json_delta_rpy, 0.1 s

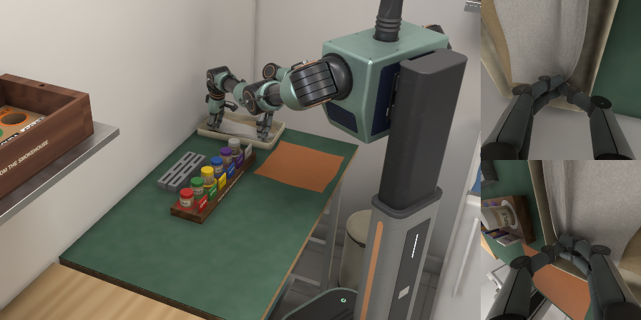R 549 7 36, -31 49 -81, 38 -72 -58, 0, tips 0 -4 142, 12 6 145, -12 4 144. L 711 102 36, 25 -9 -96, -47 86 -20, 0, tips 0 4 142, 12 -5 145, -12 -6 145. Base. Camera -873 1196 1106, 67 -51 -54, -60 -80 2

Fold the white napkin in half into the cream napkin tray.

{"right": {"position": {"x": -0.5, "y": 1.0, "z": -1.3}, "rotation": {"roll": 0.1, "pitch": 0.1, "yaw": -0.1}}, "left": {"position": {"x": -0.4, "y": 0.4, "z": -1.3}, "rotation": {"roll": 0.1, "pitch": -0.2, "yaw": -0.3}}}
